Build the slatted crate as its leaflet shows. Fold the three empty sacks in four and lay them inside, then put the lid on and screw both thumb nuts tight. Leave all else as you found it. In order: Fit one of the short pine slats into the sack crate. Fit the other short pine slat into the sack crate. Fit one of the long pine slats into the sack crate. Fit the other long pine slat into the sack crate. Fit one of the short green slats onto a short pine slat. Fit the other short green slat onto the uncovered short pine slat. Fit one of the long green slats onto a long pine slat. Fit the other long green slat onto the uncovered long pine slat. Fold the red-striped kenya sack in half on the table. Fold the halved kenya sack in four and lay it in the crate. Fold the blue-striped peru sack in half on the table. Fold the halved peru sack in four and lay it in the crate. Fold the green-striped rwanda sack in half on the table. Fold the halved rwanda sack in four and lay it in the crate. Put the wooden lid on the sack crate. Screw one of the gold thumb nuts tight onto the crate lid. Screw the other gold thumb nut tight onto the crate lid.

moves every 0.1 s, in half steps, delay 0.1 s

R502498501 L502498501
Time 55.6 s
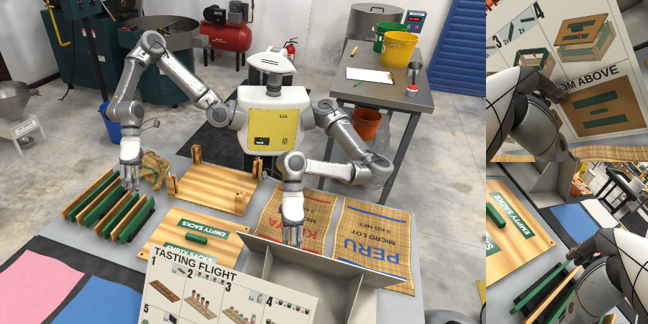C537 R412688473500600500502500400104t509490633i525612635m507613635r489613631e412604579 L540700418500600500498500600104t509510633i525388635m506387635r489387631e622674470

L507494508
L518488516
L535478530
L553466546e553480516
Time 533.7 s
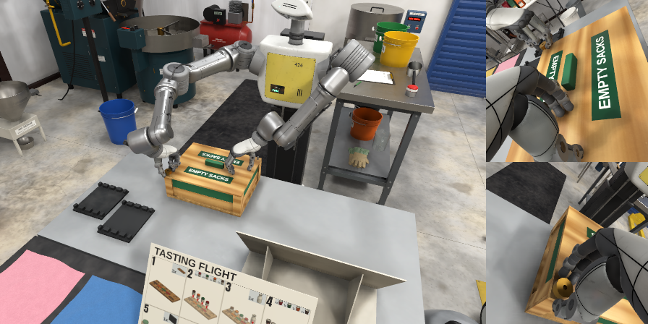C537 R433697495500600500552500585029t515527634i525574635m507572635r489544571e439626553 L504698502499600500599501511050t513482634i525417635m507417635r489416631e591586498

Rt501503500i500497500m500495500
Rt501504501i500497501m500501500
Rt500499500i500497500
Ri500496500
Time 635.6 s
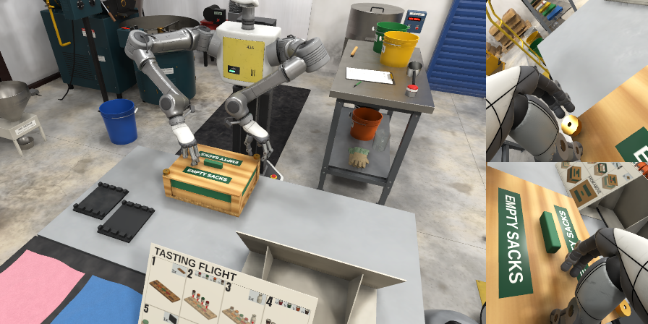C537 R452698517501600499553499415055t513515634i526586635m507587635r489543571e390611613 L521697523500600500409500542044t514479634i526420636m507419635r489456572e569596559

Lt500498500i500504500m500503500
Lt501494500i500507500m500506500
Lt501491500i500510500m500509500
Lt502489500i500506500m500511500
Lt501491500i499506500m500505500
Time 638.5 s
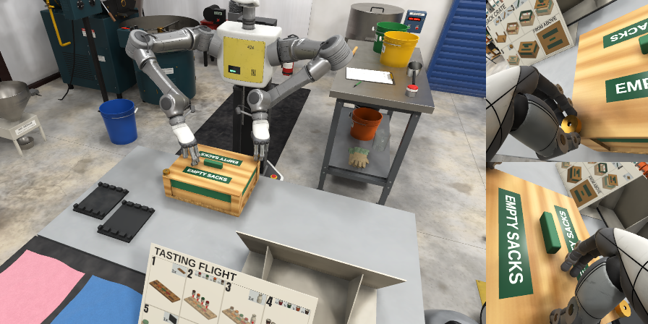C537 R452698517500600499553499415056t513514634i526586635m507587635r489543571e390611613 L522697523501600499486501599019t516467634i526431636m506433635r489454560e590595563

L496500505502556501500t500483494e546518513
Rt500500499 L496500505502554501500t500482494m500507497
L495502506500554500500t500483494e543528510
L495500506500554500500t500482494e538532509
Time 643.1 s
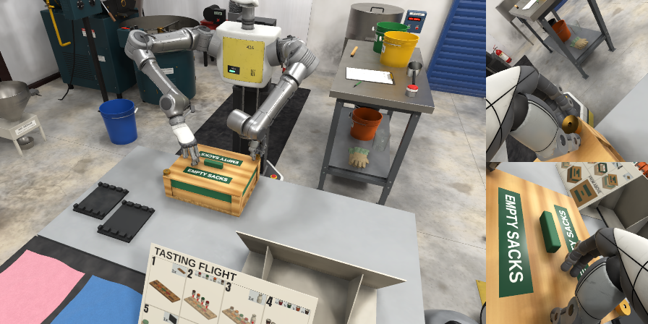C537 R452698517501600499553499415054t513516634i526586635m507587635r489543571e390610613 L521697523500600500443499418021t515468634i526431636m507433635r489454560e559602557

Lt500501500i500499500m500499500
Rt500497500 Lt499504500i500496500m500496500
Lt499509500i500492500m500491500r500502504
Lt498510500i500491500m500489500r501503507
Rt499497500 Lt499506500r501503507
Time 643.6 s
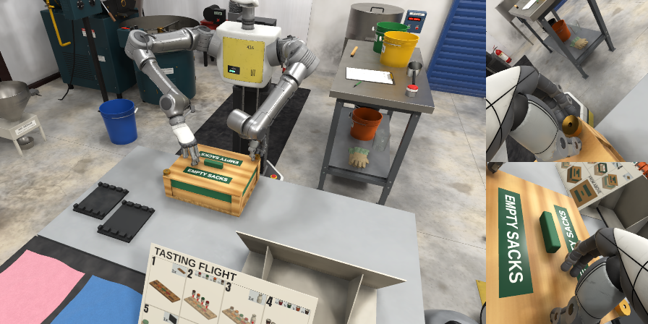C537 R453698517500600499553499415054t513516634i526586635m507587635r489543571e391610613 L521697523500600499443499418031t515473634i526426636m507428635r489454561e559602557

Lr500501506
Rt499496500 Lr500500505
hold
hold
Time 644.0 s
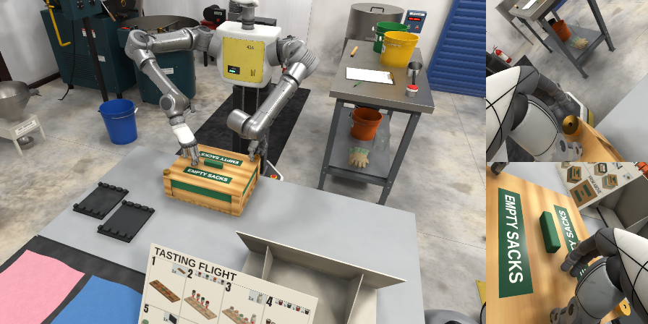C537 R453698517501600499552499415054t513516634i526586635m507587635r489543571e391610613 L521697523500600499443499418044t514479634i526420636m507420635r489457570e559602557

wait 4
Rt499496500
hold
L501504511
hold
hold
hold
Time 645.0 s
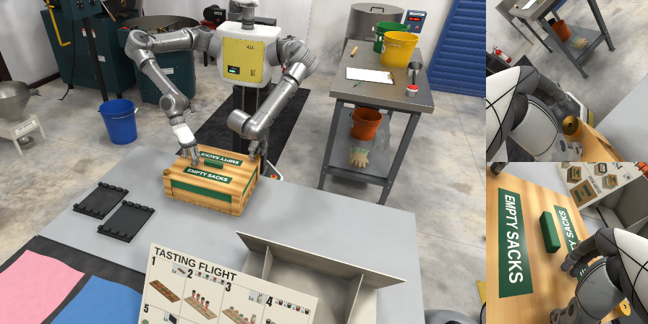C537 R453698517501600499552499415055t513515634i526586635m507587635r489543571e390610613 L521697523500600499443499418044t514479634i526420636m507420635r489457571e559602557

L501502511501486498500
L500502513501468498500
L500504513503450500500
Rt499496501 L502504514503436500500
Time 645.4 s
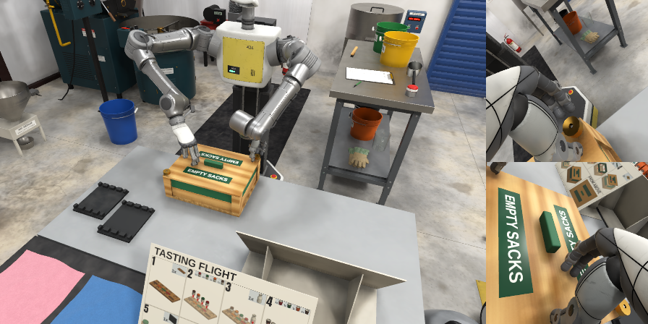C537 R452698517501600499552499415056t513515634i526586635m507587635r489543571e390610613 L521697523500600499457499410044t514479634i526420636m507420635r489457571e561603557

L502506514503430500500
L501504516503428500500
L501504516503426500500e526546495
L499502512500426500500e530538498
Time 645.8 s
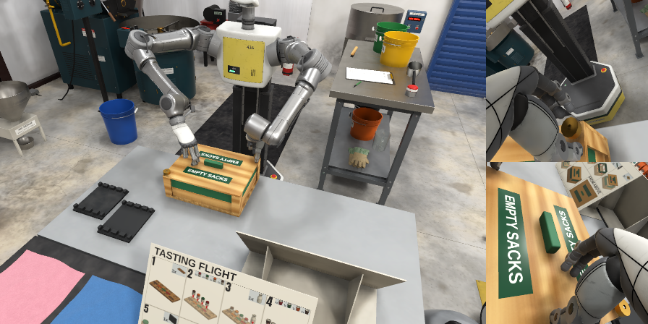C537 R453698517500600499553499415056t513514635i526586635m507587635r489543571e391610613 L521697523500600500508500400044t514479634i526420636m507420635r489457571e571606556

L498500509500426500500
L499500504500426500500
Rt500497499 L500502503500426500500
L500502503499426502500
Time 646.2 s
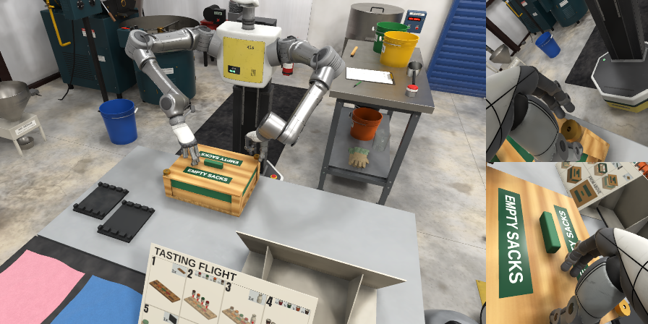C537 R453698517500600499553499415056t513514635i526586635m507587635r489543571e390610613 L521697523501600500558500418044t514479634i526420636m507420635r489457571e584604559

L500502503499424502500
Rt500498500 L500502503500424500500
L500502503500426500500
L499500504499426502500e524508508
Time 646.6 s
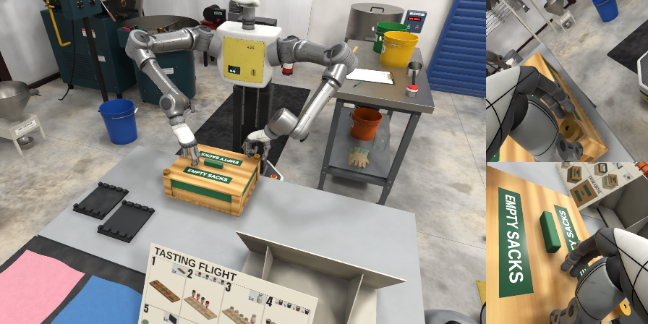C537 R453698517500600499553499415056t513514634i526586635m507587635r489543571e390611613 L521697523500600500589500454044t514479634i526420636m507420635r489457571e597602564

L499500504497426500500
L499500504498426499500
Rt500499500 L498500503498426499500
L498500503498426499500
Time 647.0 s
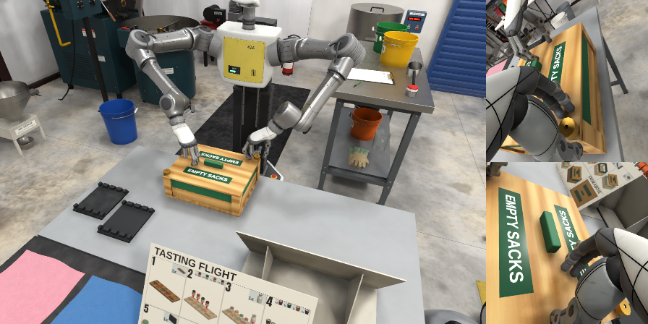C537 R453698518500600499553499415056t513514634i526586635m507587635r489543571e390611613 L521697523500600500600500507044t514479634i526420636m507420635r489457571e604595569

L496500505498426499500
L495500506500426500500
Rt500499501 L494500505499426502500
L495500504498426499500e456504479
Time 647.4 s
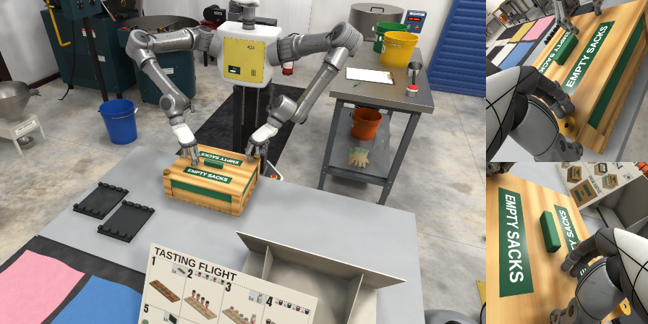C537 R452698518501600499553499415056t513515634i526586635m507587635r489543571e390611613 L522697523499600501577500563044t514479634i526420636m507420635r489457571e599585571

L496500505498426499500e463518476
L498502506500426497500e471534472
L499504504500426497500e473546469
L498504506500426497500e476556466
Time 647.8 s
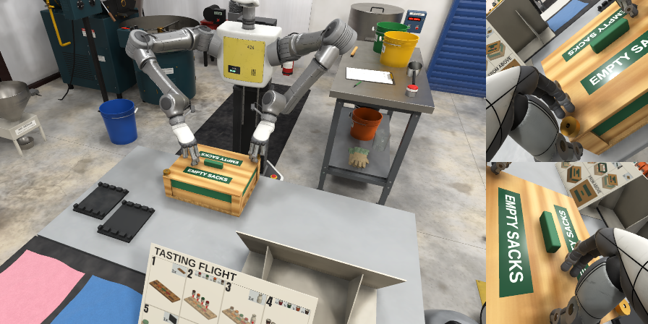C537 R452698518500600499552499415056t513515634i526586635m507587635r489543571e391611613 L522697523499600500534500594044t514479634i526420636m507420635r489457571e593582569

Rt500499500 L495504506498426499500e474564465
L495504506498426499500e474572465
L495504506500426497500e463564466
L495504506501426498500e446544471
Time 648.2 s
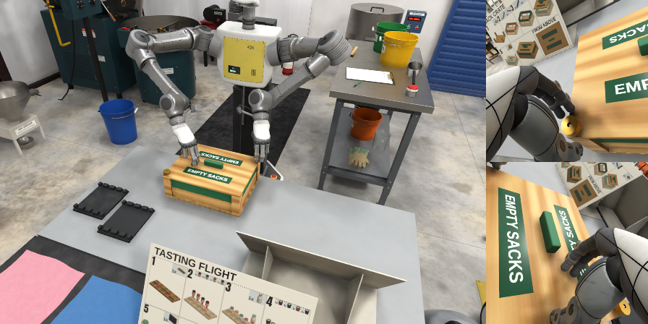C537 R452698517500600499552499415056t513515634i526586635m507587635r489543571e391611613 L522697523499600499480501598044t514479634i526420636m507420635r489457571e589591564

L492502507501426498500e436528475
L492502507501426498500e433526479
L494500508501426498500e439530481
L495502506500428500500e445534483
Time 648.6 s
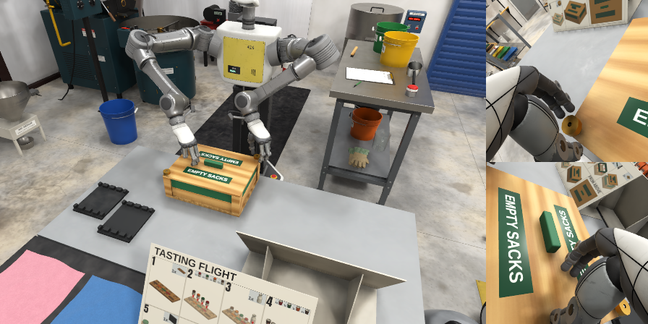C537 R452698517501600499552499415056t513515634i526586635m507587635r489543571e391611613 L522697523499600499433500574044t514479634i526420636m507420635r489457571e577594560

Rt500499500 L495502506500440500500
Rt500500499 L494502505501456498500
L495500506501476498500
hold
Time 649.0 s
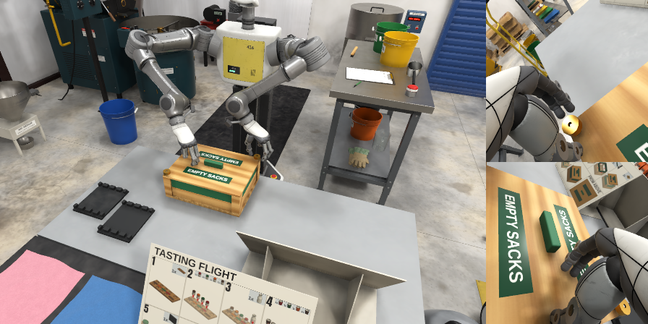C537 R452698517500600499552499415056t513514634i526586635m507587635r489543571e391610613 L522697523500600499410500543044t514479634i526420636m507420635r489457571e569595559

Rt500501500
Rt500501501 L498502503
Lt500498500i500504499m500502500
Lt501495500i500507499m500505500
L498500503t501492500i500510500m500508500
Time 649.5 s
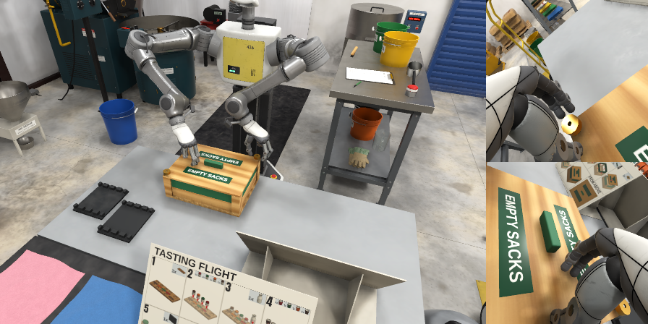C537 R452698518501600499552499415056t513515634i526586635m507587635r489543571e390611613 L521697523500600499409500542041t514478634i526422635m507421635r489457571e568596559

Lt502490500i500511500m500510500
Lt502490500i500504500m500505500
Lt500497500i500501500m500505500
Li499503499m500501499
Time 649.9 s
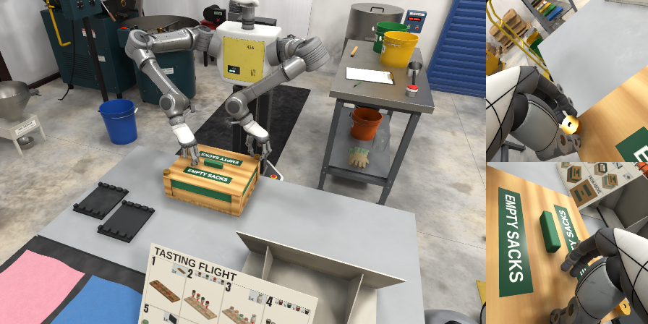C537 R452698518500600499552499415056t513515634i526586635m507587635r489543571e391610613 L522697523500600499409500542023t515469634i526430636m507430635r489457571e568596559

Lt500493497i499508498m500504498r500500498
Lt500491497m500504498r500500497
Lt500493498i499506498m500503499r500500497
Rt500501500 Lt500491498i499506498r500500497
Lt500489497i499507498m500503499r500500497
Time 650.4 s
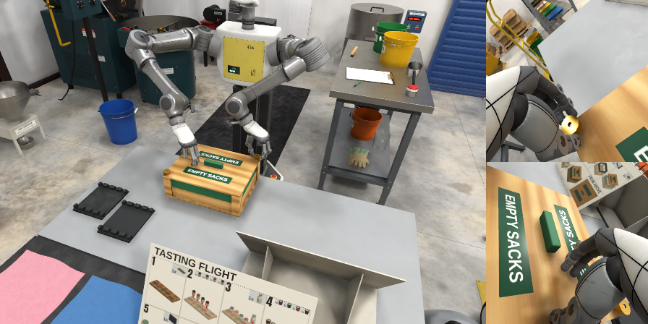C537 R452698518500600499552499415056t513515634i526586635m507587635r489543571e391610613 L522697523500600499409500542021t515469634i526432635m507432634r489457568e568596559

Lt500488497m500504499r500500497
Lt500488497i498508498m500505499r500499497
Lt500488497i498509498r500499497
Lt500488497r500499497
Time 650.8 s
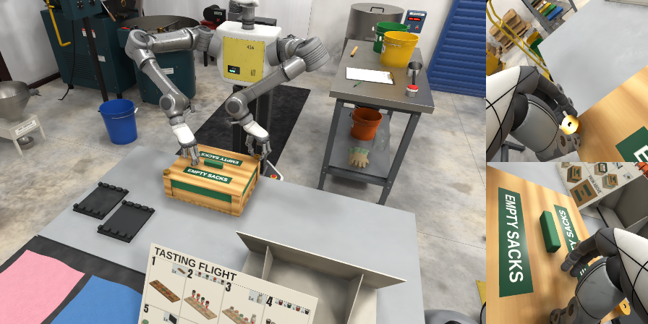C537 R452698518500600499552499415056t513515634i526586635m507587635r489543571e391610613 L522697523500600499409500542021t516468634i526431635m507432635r489456564e568596559

L495500504t500488497r500499497
Lt500488497
L495500504t500488497r500499499
Lt501486496i498510497m500506498r500498499
Lt501484495i498511497m499506497
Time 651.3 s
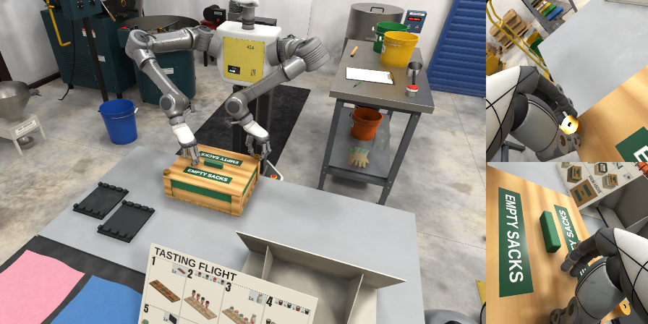C537 R452698518500600499553499415056t513515634i526586635m507587635r489543571e391610613 L522697523500600499409501542020t515468634i526432636m507432635r489454561e568596559

Rt500502500 L495500504500506500500t501482495m499507497
L495500504500516500500t501482494i498512496
L496500505500530500500t501482494
L496500505500546500500t501483495
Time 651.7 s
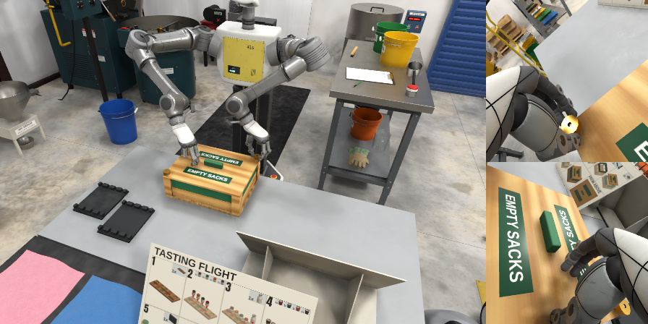C537 R452698518500600499553499415056t513515634i526586635m507587635r489543571e391610613 L522697523500600499413501549020t516468634i526432636m506433635r489453560e569596559

L495500504502554501500t500486496i499511497m500505498e533512500
L495500504502556501500t500488497i499510497m501504498
L495500504500556500500t500488496
L495500504500556500500t500486496i498511497m500506498
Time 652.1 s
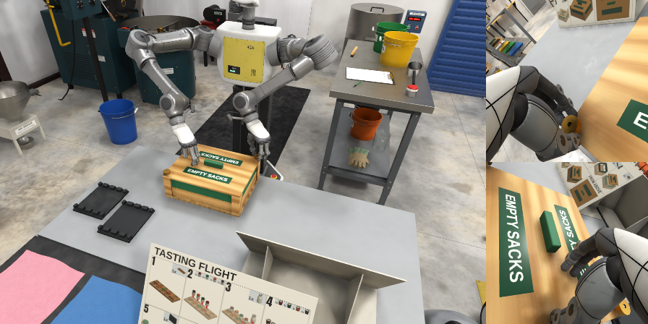C537 R452698518500600499553499415056t513515634i526586635m507587635r489543571e391610613 L522697523500600500438500578020t516468634i526432636m506432635r489453560e575594560

L495500504500554500500t500484495m500507497
L494500505499554502500t500483494i498512496e549518505
L495500506499556502500t500482494e549518508
L494500505502556501500t500483495e551520509
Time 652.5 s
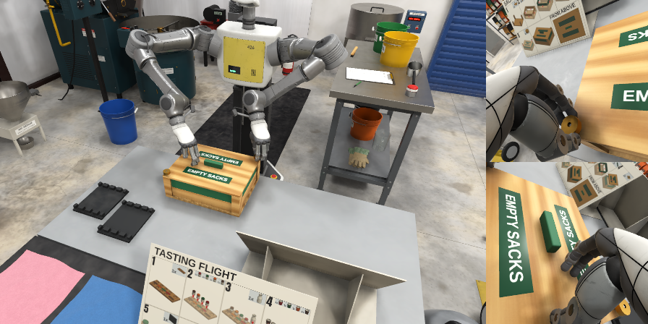C537 R452698518500600499553499415056t513515634i526586635m507587635r489543571e390610613 L522697523500600499473501596020t516468633i526432636m507433635r489453560e585594562

L494500505502556501500t500483495e553522510
L494500505502556501500t500483495e553526510
L495500506500556500500t500482495e557538511
L496500505500556500500t500482495e551536512
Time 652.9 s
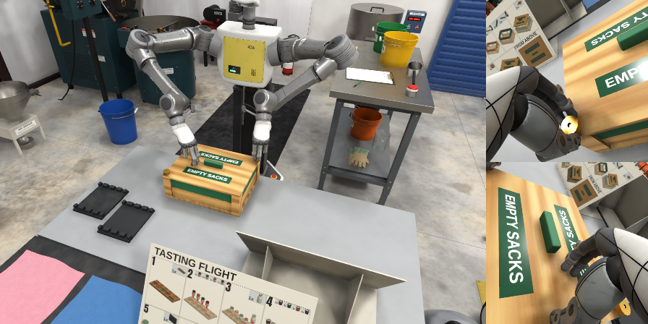C537 R452698517500600499553499415056t513514634i526586635m507587635r489543571e390610613 L522697523501600500514500599020t516468634i526432635m507433634r489453560e596595565

L496500505502556501500t500482495
L495500504502556501500t499485495i499509497m500505498
L496500505502554501500t499487496m500504499
Rt500503500 L496500505500554500500t499485495
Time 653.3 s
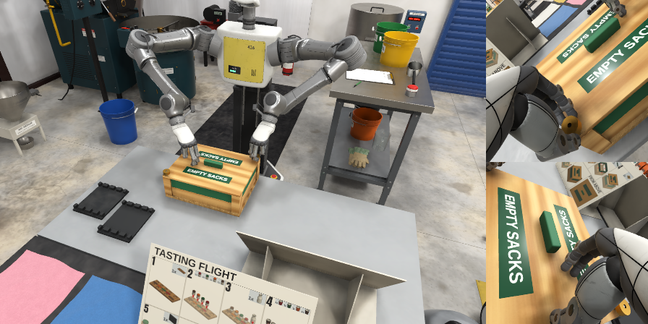C537 R452698518500600499553499415056t513514634i526586635m507587635r489543571e390610613 L521697523501600500552500585020t515469634i526433635m507433634r489453560e606597569

L496500505500554500500t500482495i498510497m500505498
L495502506502556501500t500481494m500506498
L495502506502556501500t500481494
L496500505500554500500t500481494
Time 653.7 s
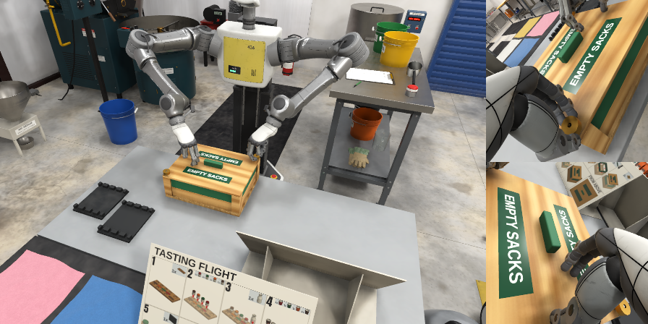C537 R452698518500600499553499415056t513514634i526586635m507587635r489543571e390610613 L521697523500600499582500557020t515469634i526433635m507434635r489453560e608595571

Rt501504500 L496500505500554500500t500481494
L498500506501554498500t500481494e418480469
L498500506501554498500t500481494
L498500506502556497500t500481494e433520463
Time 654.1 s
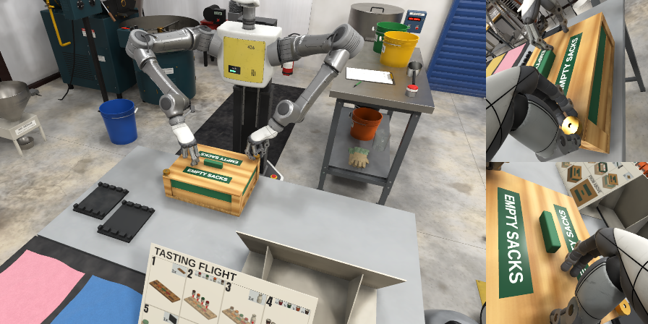C537 R452698518500600499553499415056t513515634i526586635m507587635r489543571e390610613 L521697523499600499598501521019t515468634i526433635m507434635r489453560e600587570

L498500506501556498500t500481494
L501500506501554498500t500481494e454554462
L499500504501554498500t500481494e462568461
L501500506502554497500t499483495m499504498e463576459
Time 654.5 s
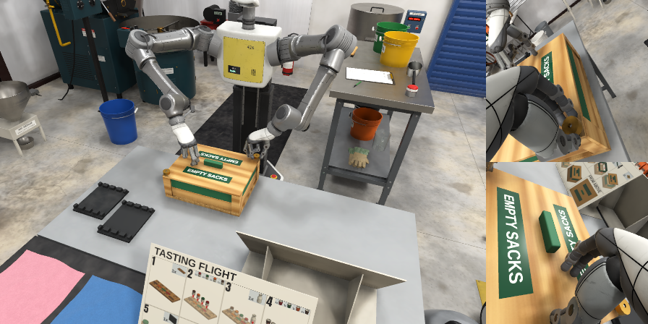C537 R452698518500600500552499415056t513514634i526586635m507587635r489543571e390610613 L521697523499600499598501480019t515469634i526433635m507434635r489453560e593587567

L501500506502554497500t499485496i499508498m499503499e462578461
L501500506501554498500t499487497i499507498m500502499e459584461
L499500504501556498500t499488497e457590461
L499500504501556498500t499486496i498508497m500503499e453590463
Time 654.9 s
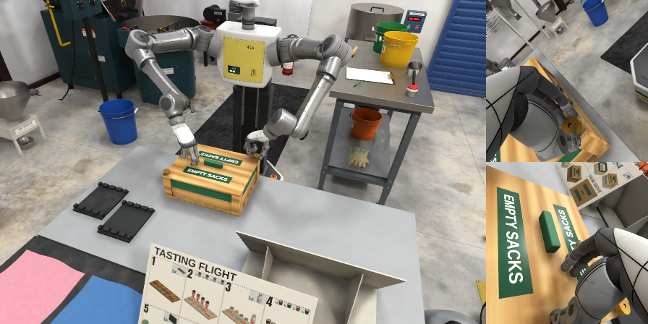C537 R452698518500600499552499415056t513515634i526586635m507587635r489543571e390610613 L521697523499600499582500443020t515469634i526432636m507433635r489453560e590594563

L501502506501554498500t498487496e449588465
Rt501505499 L501502506501554498500t498488497e442586467
L501500506501554498500t498488497i499508498m500503499e435580470
L502502507502554497500t498488497
